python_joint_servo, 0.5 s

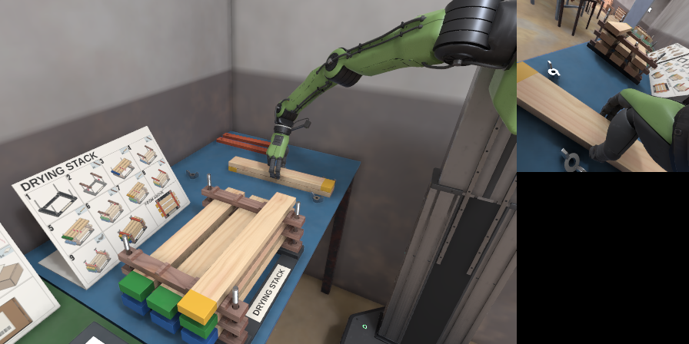R joints -61 52 33 60 48, -91 -616 39, -11 0 -99, 99 8 -11, 52, tips 15 12 125, 24 79 125, 6 79 125, -10 41 58. Torso joints 817. Base. Camera 832 -196 609, -76 -42 -50, -50 87 3
arm.servo_j([-1.068, 0.910, 0.576, 1.052, 0.843])
arm.gripper.move(0.052)
arm.move_thumb(0.015, 0.012, 0.125)
arm.move_index(0.024, 0.079, 0.125)
arm.move_middle(0.006, 0.079, 0.125)
arm.move_ring(-0.010, 0.041, 0.058)
torso.move(0.817)
base.move(0.000, 0.000, 0.000)

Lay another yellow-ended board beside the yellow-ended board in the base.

arm.servo_j([-1.071, 0.912, 0.578, 1.052, 0.844])
arm.gripper.move(0.037)
arm.move_thumb(0.016, 0.041, 0.119)
arm.move_index(0.023, 0.065, 0.123)
arm.move_middle(0.005, 0.065, 0.121)
arm.move_ring(-0.010, 0.042, 0.057)
torso.move(0.867)
